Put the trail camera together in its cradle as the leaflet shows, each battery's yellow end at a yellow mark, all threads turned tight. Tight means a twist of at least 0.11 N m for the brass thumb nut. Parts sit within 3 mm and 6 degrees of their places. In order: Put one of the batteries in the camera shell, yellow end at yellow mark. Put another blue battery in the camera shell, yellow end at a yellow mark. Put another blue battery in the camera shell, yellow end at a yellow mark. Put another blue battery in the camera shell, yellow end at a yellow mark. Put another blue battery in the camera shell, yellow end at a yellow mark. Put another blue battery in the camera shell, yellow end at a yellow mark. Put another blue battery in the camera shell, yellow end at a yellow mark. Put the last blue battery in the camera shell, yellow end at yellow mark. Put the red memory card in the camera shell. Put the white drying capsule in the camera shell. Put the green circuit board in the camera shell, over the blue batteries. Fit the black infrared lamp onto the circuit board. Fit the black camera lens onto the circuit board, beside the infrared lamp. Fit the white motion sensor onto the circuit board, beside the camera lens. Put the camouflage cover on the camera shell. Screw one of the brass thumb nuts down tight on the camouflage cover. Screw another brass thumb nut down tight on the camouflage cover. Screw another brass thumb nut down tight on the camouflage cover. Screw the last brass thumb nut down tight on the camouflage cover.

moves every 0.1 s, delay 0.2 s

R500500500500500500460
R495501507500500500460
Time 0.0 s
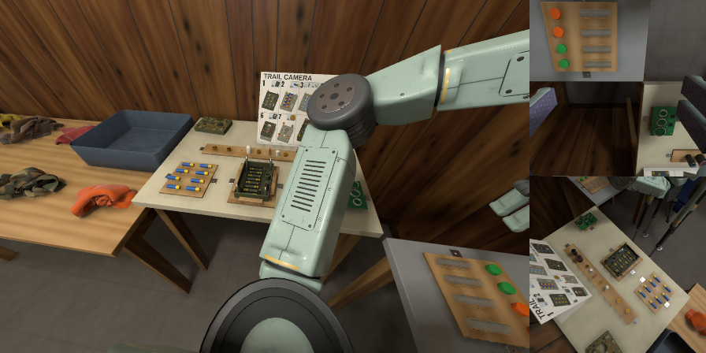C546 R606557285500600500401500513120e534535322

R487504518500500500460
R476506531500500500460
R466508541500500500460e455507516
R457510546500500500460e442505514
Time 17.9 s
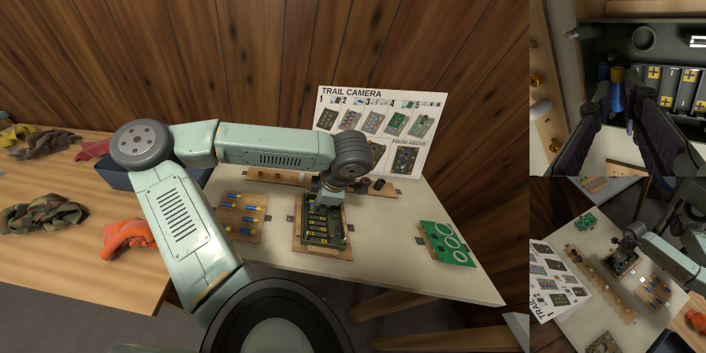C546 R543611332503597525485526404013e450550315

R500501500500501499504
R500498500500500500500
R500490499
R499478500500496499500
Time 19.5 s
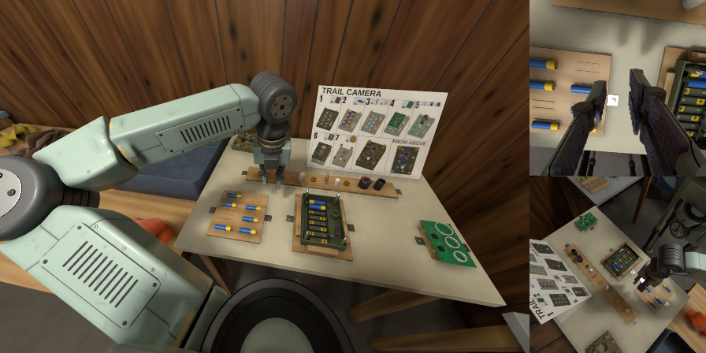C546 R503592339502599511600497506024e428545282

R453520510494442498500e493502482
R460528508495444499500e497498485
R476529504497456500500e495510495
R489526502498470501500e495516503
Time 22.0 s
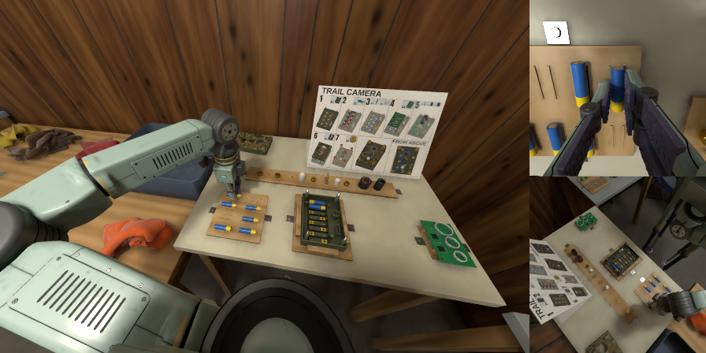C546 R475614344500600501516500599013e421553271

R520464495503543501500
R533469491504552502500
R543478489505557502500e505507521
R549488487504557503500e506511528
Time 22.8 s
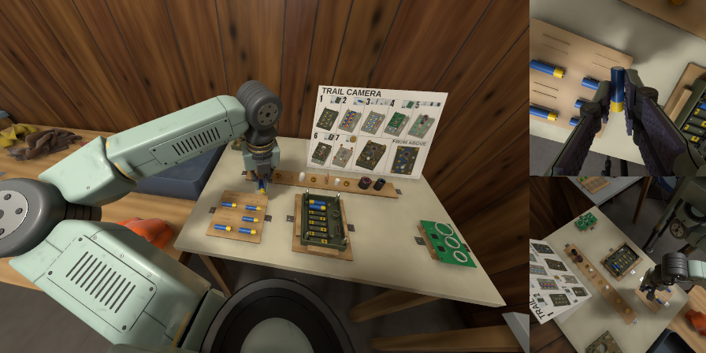C546 R501596338501599511599498511013e425553282

R551499487506557507500
R550502487506556508500
R550506486506556510500
R545516488506555511500e534507539
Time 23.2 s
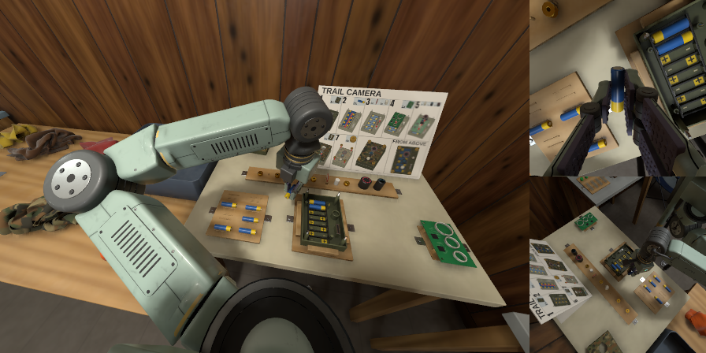C546 R523596332502598518574510433013e434555299

R538526490506553511500e531515534
R523528494505541508500
R510525497504527505500
R502517499502514502500
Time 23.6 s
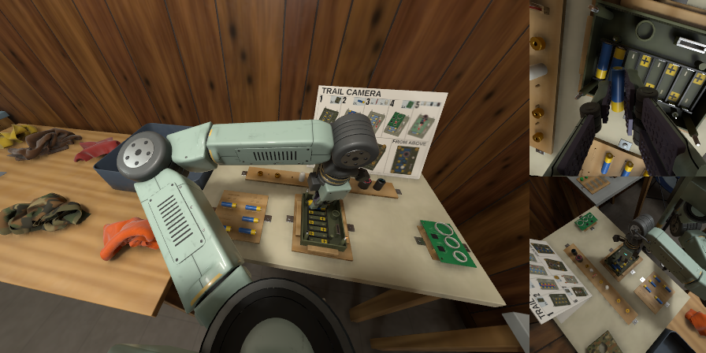C546 R541604328503597524503524403013e448557316

R500510500
hold
R500501500
hold
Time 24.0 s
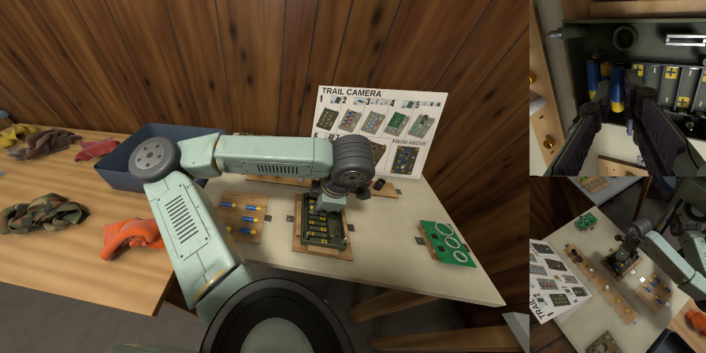C546 R542610327504596526485526405013e450562318

hold
R500501500
R500502500500500501500
R500504500
R500506500
R500505499
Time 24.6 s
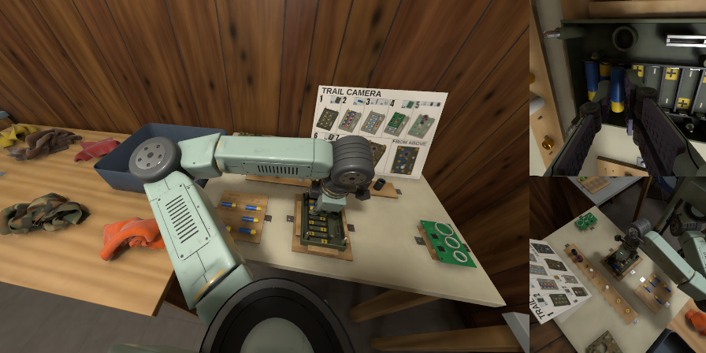C546 R542611327504596526485526405013e450562318

R500503500500500500510
R500501500500500500504
R500499500
R500492500499500500500
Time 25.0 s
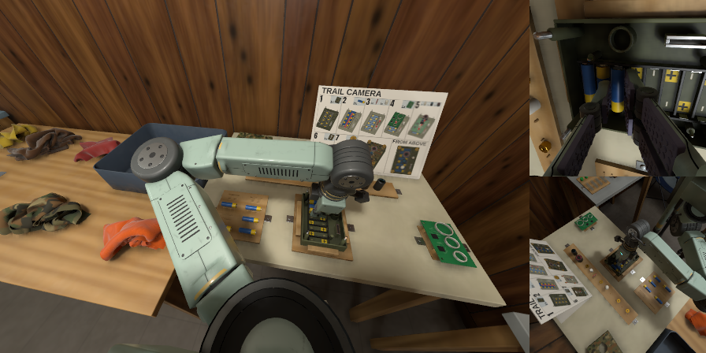C546 R542612327503597526485526405014e450562319

R497483500
R482476498496500501500
R464476496494500501506e469496472
R449485496492500501500e456499457
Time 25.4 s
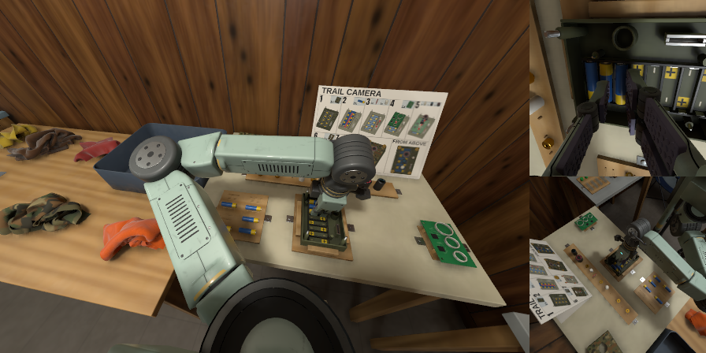C546 R541609327504597525485526405017e450561318

R441497495492500501500e452499444
R438504494491500502500e454501439
R438505494491500502500e462501438
R438505494491499502500e469500438
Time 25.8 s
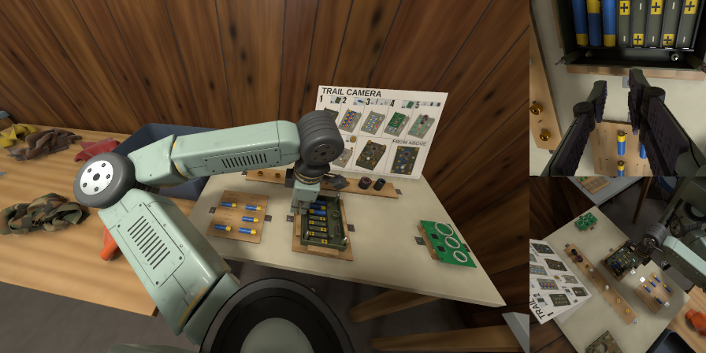C546 R522602325503599515484516402023e433560301

R442505495492499502500e477496442
R457507496494500502500e486498459
R475510497
R490509499498500501500
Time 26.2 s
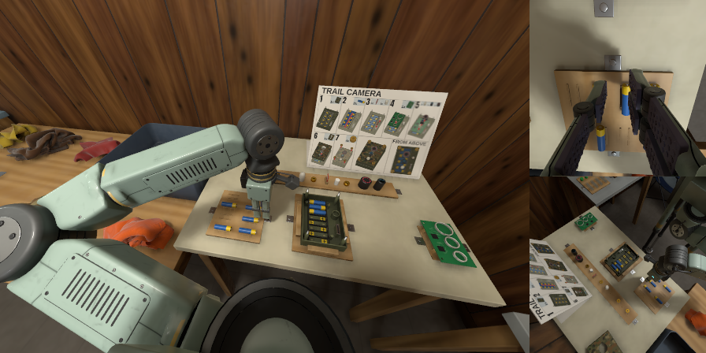C546 R497604322501600503485503401023e420560275

R497507500
hold
R500502500
hold
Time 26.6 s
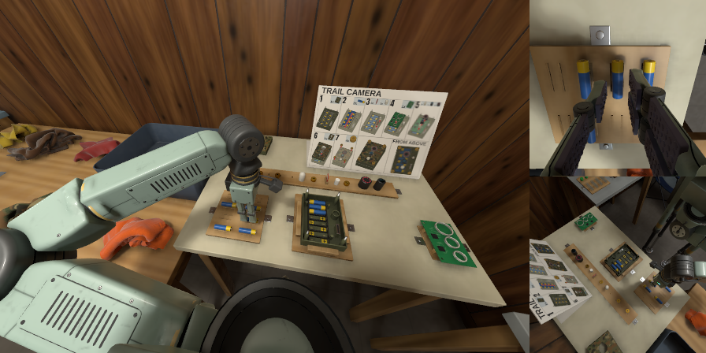C546 R490608321500600500484500401023e418562269

hold
R500505500
R500510499
R501513499
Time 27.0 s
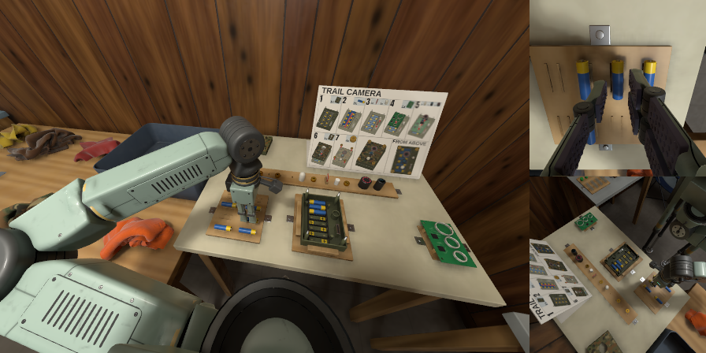C546 R490608321500600500485500401023e418562269

R500513500
R500510500
R500505500501500500485
hold
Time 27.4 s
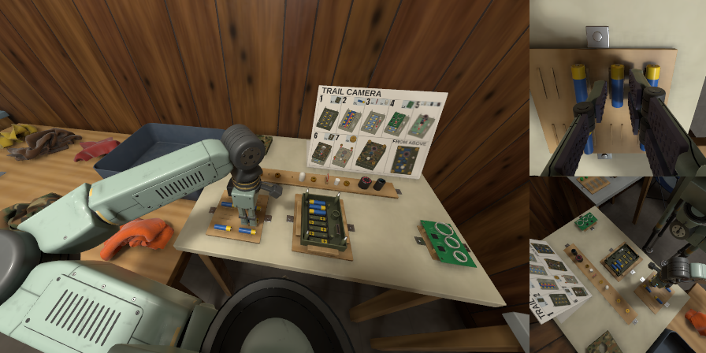C546 R490613321500600500485500401023e418565269

hold
R500500500
hold
hold
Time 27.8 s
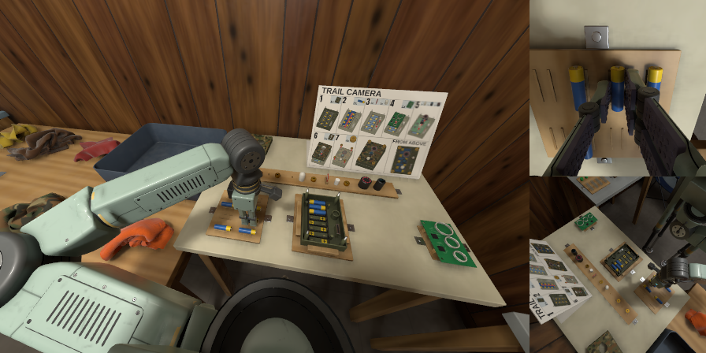C546 R490615321500600500485500401014e418565269

R500499500500500500494
R500491500499500500500
R503481499498500500500
R514470496496500501500
R528464492493500501500
